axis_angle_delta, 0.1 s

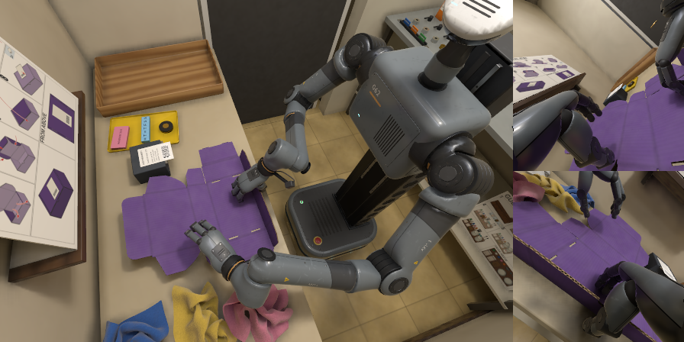R 499 -8 20, -3 -1 -100, 100 4 -3, 56, tips 17 10 124, 27 84 124, 6 81 124, -15 78 121. L 674 120 96, 36 -46 -81, -34 74 -58, 62, tips 17 -8 124, 27 -86 125, 6 -86 124, -16 -87 121. Base. Camera 617 345 857, -17 -46 -87, -96 29 4

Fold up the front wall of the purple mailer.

right position: -0.1 -0.1 -0.8; rotation: -0.37 0.93 0.01 1.4; gripper: 5.5; thumb: 0.0 0.0 0.0; index: 0.0 -0.2 0.1; middle: 0.0 0.1 0.0; ring: 0.0 0.0 0.0
left position: 1.8 2.1 0.3; rotation: -0.54 -0.67 0.52 8.7; gripper: 6.3; thumb: 0.0 0.0 0.0; index: 0.0 0.0 0.0; middle: 0.0 0.1 0.0; ring: 0.0 0.0 0.0
base: 0.0 0.0 0.0
